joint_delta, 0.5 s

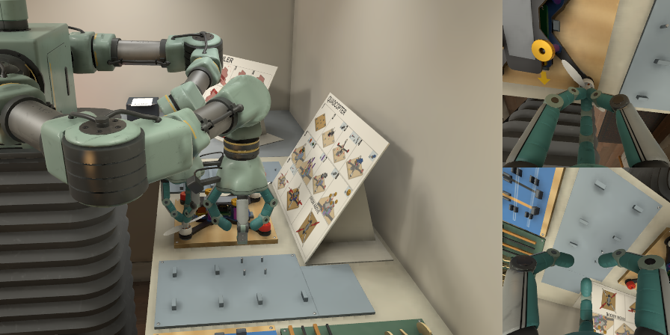R joints 86 57 -84 112 -129 114 111, 451 -297 128, 1 0 -100, 6 100 0, 40, tips 0 -28 133, 24 14 133, -24 14 133. L joints 92 -1 -104 108 -120 91 31, 349 -84 61, 1 0 -100, 63 -78 1, 0, tips 0 8 147, 7 -3 147, -6 -3 147. Torso joints 367. Base. Camera 363 -1097 572, 12 92 -37, 99 -12 2

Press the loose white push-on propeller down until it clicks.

R502499500502500503502500t500500500i500500500m500500500 L532544521527528517498510t500509499i507495500m492495499 B500500500
